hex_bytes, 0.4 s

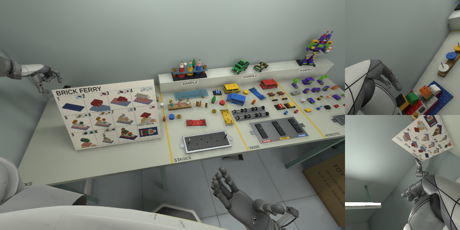R 166 364 73, -26 -95 17, -75 31 59, 104, tips 9 -10 133, 25 112 135, 7 113 135, -11 113 131. L -571 498 551, 5 100 3, -32 5 -95, 38, tips 13 -13 127, 17 -88 129, 7 -47 79, -11 -43 70. Base. Camera 699, 0 80 61, 100 0 0

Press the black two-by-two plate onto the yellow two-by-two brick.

7FE7FB7FF800800800000800800800800800800800800800800800800A5486F57A7D27B86CB9FA7FD7F880D80080080080080480E800801810800800800
